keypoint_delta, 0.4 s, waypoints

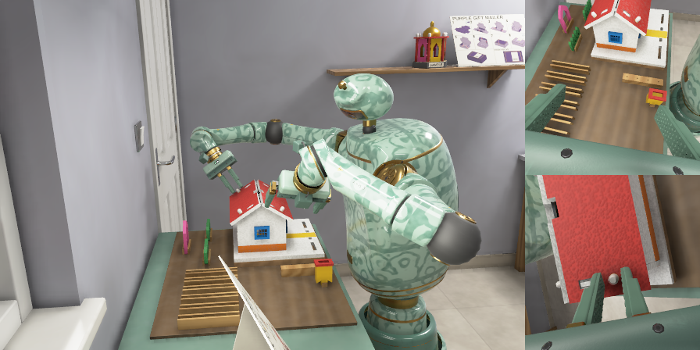R -107 492 1570, 56 76 -33, -82 57 -7, 22. L 60 386 1076, -23 69 69, 97 20 12, 110. Base. Camera 1479, -1 28 96, 100 3 0

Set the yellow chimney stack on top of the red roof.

R502456464519498526473518498 L500500500505501501496500499 B500500500
